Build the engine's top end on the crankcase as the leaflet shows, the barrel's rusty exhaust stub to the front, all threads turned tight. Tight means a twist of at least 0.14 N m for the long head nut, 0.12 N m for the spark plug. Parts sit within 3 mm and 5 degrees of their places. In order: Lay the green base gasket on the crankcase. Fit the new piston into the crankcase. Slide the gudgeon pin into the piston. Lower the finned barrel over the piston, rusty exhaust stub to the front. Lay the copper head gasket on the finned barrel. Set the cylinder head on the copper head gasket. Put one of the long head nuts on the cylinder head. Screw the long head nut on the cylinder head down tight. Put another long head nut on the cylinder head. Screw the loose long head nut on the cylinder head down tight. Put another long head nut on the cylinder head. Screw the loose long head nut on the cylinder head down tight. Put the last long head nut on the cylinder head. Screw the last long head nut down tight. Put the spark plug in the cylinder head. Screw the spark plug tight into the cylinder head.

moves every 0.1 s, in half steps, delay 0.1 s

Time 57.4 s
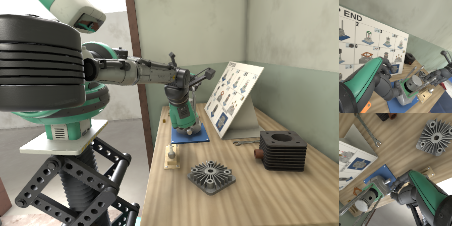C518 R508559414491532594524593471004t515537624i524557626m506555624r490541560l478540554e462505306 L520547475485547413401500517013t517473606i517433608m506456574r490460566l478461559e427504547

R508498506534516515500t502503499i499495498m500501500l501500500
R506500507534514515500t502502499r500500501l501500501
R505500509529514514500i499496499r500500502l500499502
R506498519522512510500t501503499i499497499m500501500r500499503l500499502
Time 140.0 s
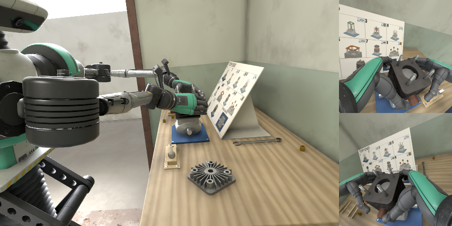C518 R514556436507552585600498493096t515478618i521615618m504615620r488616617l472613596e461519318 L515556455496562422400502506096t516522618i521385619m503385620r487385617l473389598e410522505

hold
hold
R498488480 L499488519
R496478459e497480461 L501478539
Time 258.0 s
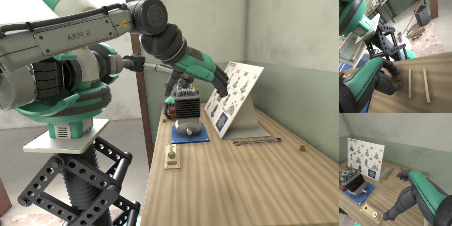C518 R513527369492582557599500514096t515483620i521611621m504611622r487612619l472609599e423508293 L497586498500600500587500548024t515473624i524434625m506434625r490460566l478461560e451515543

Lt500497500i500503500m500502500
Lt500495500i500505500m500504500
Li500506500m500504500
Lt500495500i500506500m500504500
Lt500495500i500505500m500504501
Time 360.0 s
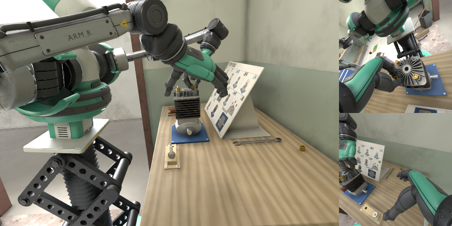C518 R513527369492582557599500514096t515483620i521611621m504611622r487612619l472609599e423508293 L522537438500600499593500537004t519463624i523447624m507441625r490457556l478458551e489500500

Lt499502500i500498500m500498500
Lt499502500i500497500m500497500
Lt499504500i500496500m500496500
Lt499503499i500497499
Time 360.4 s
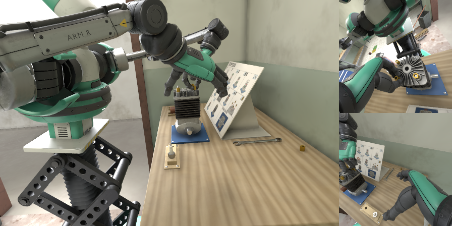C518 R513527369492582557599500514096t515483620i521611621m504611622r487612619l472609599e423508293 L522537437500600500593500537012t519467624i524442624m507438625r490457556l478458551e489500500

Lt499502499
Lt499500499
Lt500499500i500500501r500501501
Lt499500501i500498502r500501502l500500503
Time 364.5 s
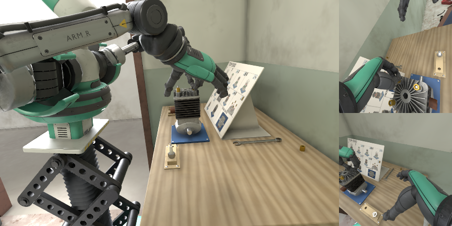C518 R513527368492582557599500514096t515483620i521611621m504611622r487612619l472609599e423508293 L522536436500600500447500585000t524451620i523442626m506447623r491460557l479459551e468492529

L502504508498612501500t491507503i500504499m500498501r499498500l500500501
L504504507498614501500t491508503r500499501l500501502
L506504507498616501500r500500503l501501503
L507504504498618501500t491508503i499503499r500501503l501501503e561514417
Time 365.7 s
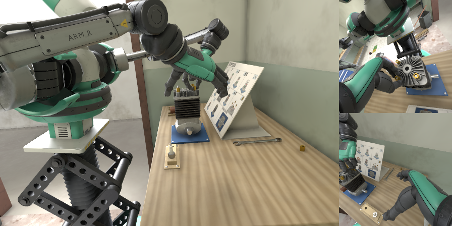C518 R513527369492582557599500514096t515483620i521611621m504611622r487612619l472609599e423508293 L522537437500600500593501537017t516469624i524437626m506437625r490460565l478461559e489500499

hold
Lt501500500
Lt501499500
hold
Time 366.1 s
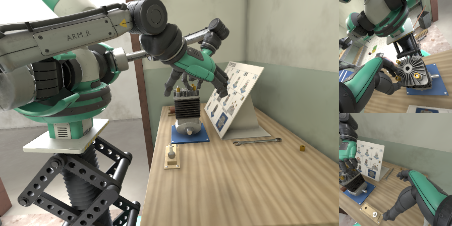C518 R513527369492582557599500514096t515483620i521611621m504611622r487612619l472609599e423508293 L522537437500600500593500537020t514471624i524436626m506436625r490460566l478461560e489500499

hold
hold
L500500500500454500500
L500502500500406500500e467498579
L499500502500386500500
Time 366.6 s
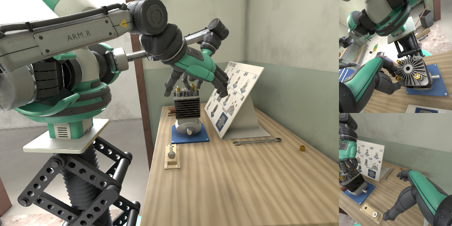C518 R513527368492582557599500514096t515483620i521611621m504611622r487612619l472609599e423508293 L522537436500600500583500556019t515471624i524436626m506436625r490460566l478461560e486500507

L499498502500384500500e443490594
L498498501500384500500
L499498498498384499500e435476576
L499496498498388499500
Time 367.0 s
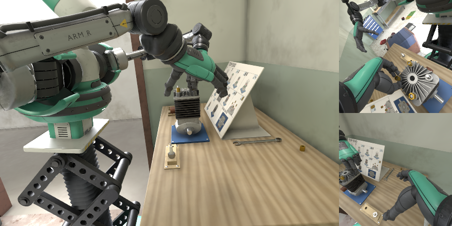C518 R513527369492582557599500514096t515483620i521611621m504611622r487612619l472609599e423508293 L522537437499600501525499597019t515470624i524436626m506436625r490460566l478461560e478499521

L500496500498394499500e449458538
L498496501499400498500
L498498499499404498500e472446504
L499500498500402500500
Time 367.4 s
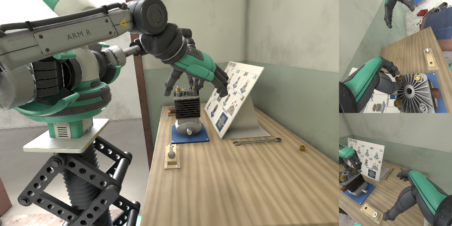C518 R513527369492582557599500514096t515483620i521611621m504611622r487612619l472609599e423507293 L522537437500600500443500582019t515470624i524436626m506436625r490460566l478461560e466488529

L501498498500400500500
L502496499500398500500
L500498500500394500500e529446435
L500498500502388499500t500497500i500504500m500503500
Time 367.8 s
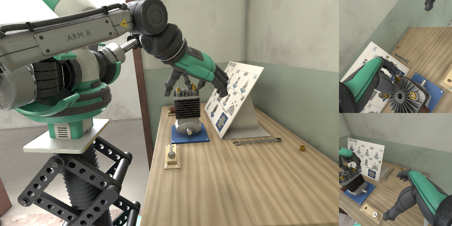C518 R513527369492582557599500514096t515483620i521611621m504611622r487612619l472609599e423508293 L522537437499600499403499524019t515470624i524436626m506436625r490460566l478461560e469478521

L500496500502384499500t500495500i500506500m500505500e541448398
L499498498502382499500i500506500m500505500
L499498498502382501500t500498500m500504500e536474391
L499500498502398501500t501492497i499504498m500503498r500500499l501500499
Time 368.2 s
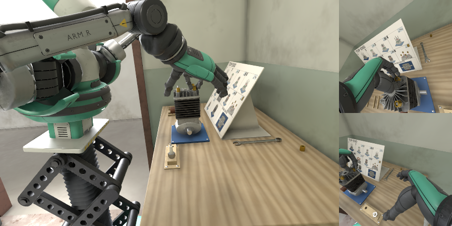C518 R513527369492582557599500514096t515483620i521611621m504611622r487612619l472609599e423508293 L522536437500600499417500444011t515468625i524441626m506441625r490460566l478461560e476469500

L500500500502476501500t502483494i499507497m500506497r500500497l501500497
L498500501501562502500t502482494i499508497m499508496e484504551
L497498503498606501500t502479492i499509497m499512495r500500497l501500497
L497498505500616500500t501476490i498508497m499513494r500500497e462528603
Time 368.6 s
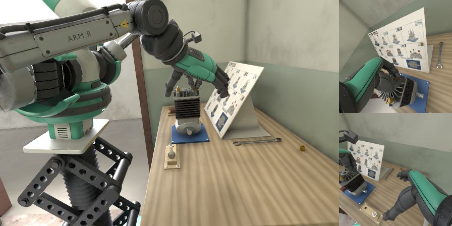C518 R513527368492582557599500514096t515483620i521611621m504611622r487612619l472609599e423507293 L522536436500600500417499445002t517462623i523448623m506442625r490460563l479461557e475470505

L501500502500618500500t498480491r500500497l500500498
L502500501500616500500t496484494i499504499m500509496r500500497l500500498e460552596
L501500504500610500500t494488495i500502499m501507497r500500497l500500498
L503502503498606501500t493491497i501500500m501505498l500499498
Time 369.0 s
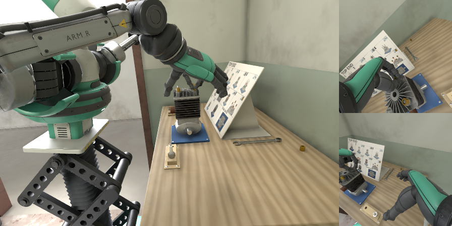C518 R512527369492582557599500514096t515483620i521611621m504611622r487612619l472609599e423507293 L522536436499600500403499524000t520461623i523449623m505443625r490460560l479460554e467480524

L505502503498602501500t492495498i500498500m500504498r500499498l500499498
L504502501498598501500t493497499i500497501m500502499l500499498
L504502501498598501500t494498499i500496501r499499499l500499499
L506502500498600501500i500498501m500503499r499498500
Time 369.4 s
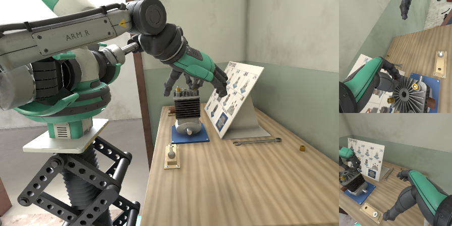C518 R512527369492582557599500514096t515483620i521611621m504611622r487612619l472609599e423507293 L521537437499600501436499577002t518463624i523448623m506443625r491460558l479459552e466488529

L506502500498602501500t495495498
L504502501498608501500t494492498i500503500r500498500e550532458
L504502499496614501500t495491497r500499499
L503502497496618501500t495492497i499503499e563518423
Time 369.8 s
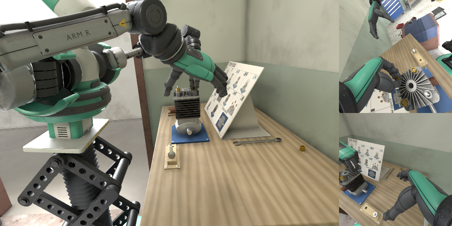C518 R512527369492582557599500514096t515483620i521611621m504611622r487612619l472609599e423508293 L521537437500600501514499599005t516465624i524445625m506443625r490457557l478459552e477498521

L503502497498618501500t497494498i499501499m500502499
L503502495498618501500t497496498i500500499m500501499
L502502493499610502500t498497499r500500501e546504403
L502500493499572502500t499499500i500501500m500501500r500500501
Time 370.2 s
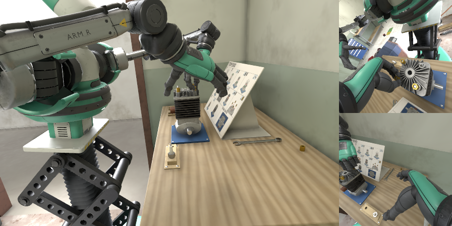C518 R512527369492582557599500514096t515483620i521611621m504611622r487612619l472609599e423507293 L522537438501600500576499564006t516465624i523445625m506442625r490457557l478459552e486500508

L500498494501530502500t500500501i500500501m500500501r500500499
Lt500501500i499500500m500498500r500500499
Lt500501499i499500499m500497500
Lt500501499i499499499m500497500
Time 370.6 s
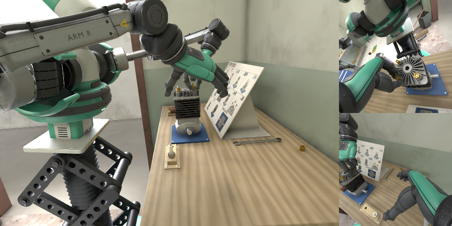C518 R513527369492582557599500514096t515483620i521611621m504611622r487612619l472609599e423508293 L522537437500600500593500537009t516467625i524443626m506442625r490457557l478459552e489499499

Lt500504500i500494500m500495500r500500501l500501501
Lt500504500i500492500r500500503l500501504
Lr500501504l500501503
Lt500501500i500498500l501502503
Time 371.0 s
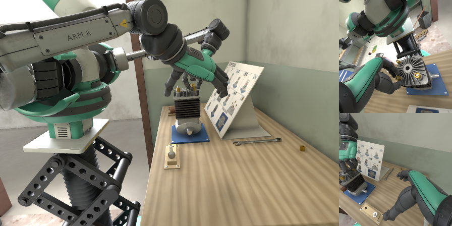C518 R513527369492582557599500514096t515483620i521611621m504611622r487612619l472609599e423508293 L522537437500600500593500537018t515470624i523438625m506436625r490458558l478460553e489499499

Lt500499500r500503504l501502503
Lr500502504l501501503
Lr500501504
Lr500500502l500500501
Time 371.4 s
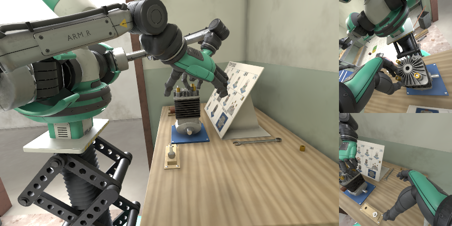C518 R513527369492582557599500514096t515483620i521611621m504611622r487612619l472609599e423508293 L522537437499600500593501537020t515471624i523436625m506436625r490460564l479462558e489499499

Lr500499502l500500501
hold
Ll500499501
L500500500500492500500
L501500502500454500500
L499500502500412500500e469500576
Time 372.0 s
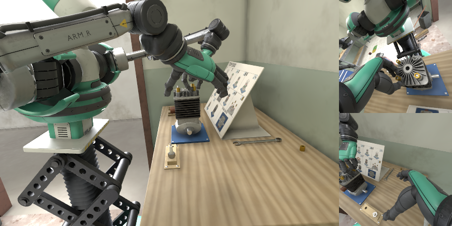C518 R513527369492582557599500514096t515483620i521611621m504611622r487612619l472609599e423508293 L522537437499600500591500542020t515470624i523436625m506436625r490459566l478461559e488500502

L499500502500388500500
L499498502500384500500e443490594
L498498501499384498500
L499498498499384498500e436474573
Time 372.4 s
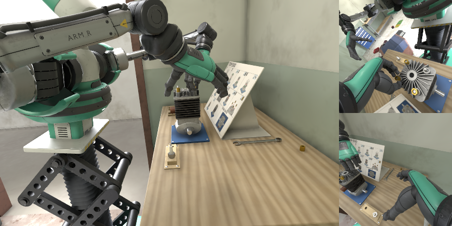C518 R513527369492582557599500514096t515483620i521611621m504611622r487612619l472609599e423508293 L522538437499600501544499590020t515470624i523436625m506436625r490459566l478461559e481499517

L499496498498388499500
L499496498498394499500e448454536
L499498498498400499500
L500498500499404498500
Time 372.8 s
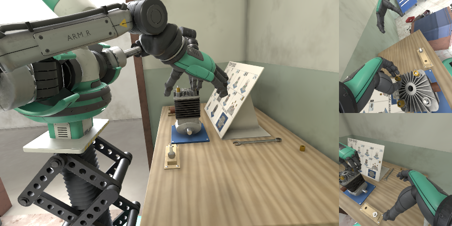C518 R513527369492582557599500514096t515483620i521611621m504611622r487612619l472609599e423508293 L522537437499600501466499594020t515470624i523436625m506436625r490459566l478461559e469492528

L500498500500402500500e488448487
L499498498500400500500
L499498498500398500500
L499498498500394500500e527442431
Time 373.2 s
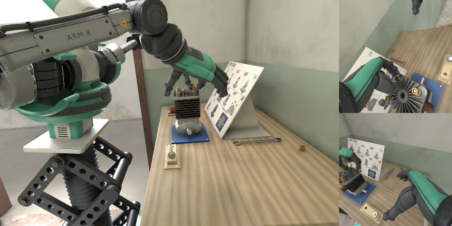C518 R513527369492582557599500514096t515483620i521611621m504611622r487612619l472609599e423508293 L522537437499600499409499541020t515470624i523436625m506436625r490459566l478461559e467479524

L502498499502388499500t500498500i500502500m500502500
L502496499502384499500t500496500i500504500m500505500e537446395
L500498500502382499500t500496500
L498498501502382501500t500496500i500504500m500505500e536476391
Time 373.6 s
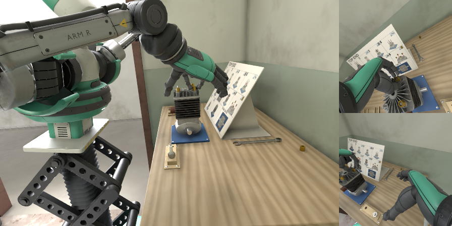C518 R513527369492582557599500514096t515483620i521611621m504611622r487612619l472609599e423507293 L522537437500600499404499473016t515469624i523437625m506438625r490459566l478461559e472470510

L498500499502400501500t499500500i501500500m499500500
L498500499502478501500t501491497i500503499m500503498r500500498l501500499
L498500501501560502500t502480492i498508497m500509495r500500497l501500497e483502547
L499500502501604502500t503473489i498512496m500513494r500500497
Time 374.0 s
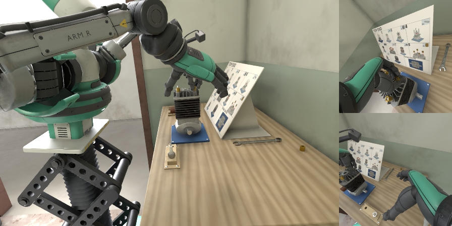C518 R513527368492582557599500514096t515483620i521611621m504611622r487612619l472609599e423508293 L522536437500600500434500425010t515466624i524440625m506440625r490459566l479461559e477468496

L499498502500616500500t502477490i499508497m499511495r500500497l500500497
L501500502500618500500t501474488i499507497m499513494r500500497e461544606
L502500501500616500500t499474487i498509496m499513493r500500497l500499498
L502500501498610501500t497474488i498511496m499514494r500500497l501499498
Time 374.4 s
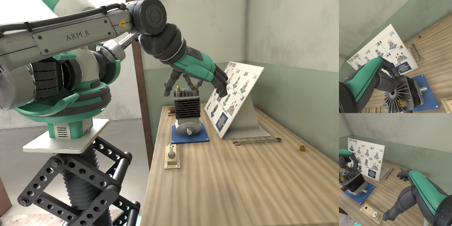C518 R512527369492582557599500514096t515483620i521611621m504611622r487612619l472609599e423508293 L522537437499600500400499494001t520461622i523446623m506443624r490459562l479461556e470473515

L502500501498604501500t494478490i498509496m500512494r500500497l501499498e476554559
L502500501498600501500t493481491i498507497m501510495l500499498
L504500499498598501500t490486494i499503499m501508497r500499497l500500498
L503500497496600501500t488490496i499502499m500506497l500499498e524574510
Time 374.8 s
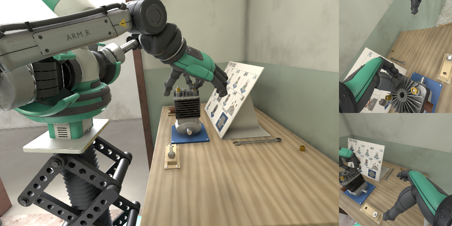C518 R512527369492582557599500514096t515483620i521611621m504611622r487612619l472609599e423508293 L522537437500600501430499571000t523458622i523447623m506444624r490459558l479459553e466486529

L504500499496604501500t487492497i500501500m500505498l500499499
L504502501497610503500t488494497i500499500m501503498r499499499
L506502498498614501500t490494498i500498501
L507502496498616501500t491495498r499499499
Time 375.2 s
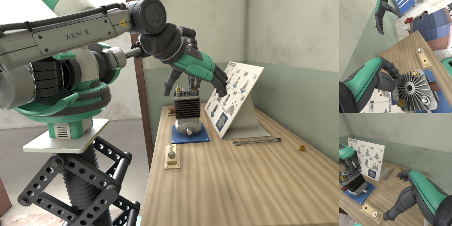C518 R512527369492582557599500514096t515483620i521611621m504611622r487612619l472609599e423508293 L521537437500600501487499599001t520461623i523447623m506443625r490458557l479458551e471496527

L507502496499618502500t491492496i500499500m500506497r500499499
L505502494499618502500t491490496i500502499m500505498e560508407
L503502495499618502500e553492399
L502500493499604502500t494493498m500504499
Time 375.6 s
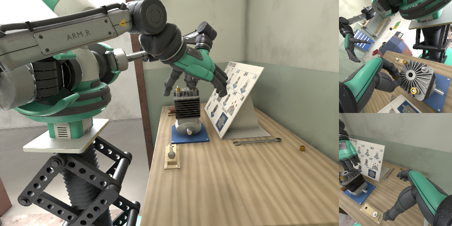C518 R512527369492582557599500514096t515483620i521611621m504611622r487612619l472609599e423508293 L522537438500600500565500576004t518463623i523445624m507443624r490457556l478458551e484501512

L502500491499562502500t500498499i499500500m500501499
Lt501500500i500499501m500500499
L498500494500504500500t501501499i500498500m500499499
L499500496t500501500i500498500m500498500
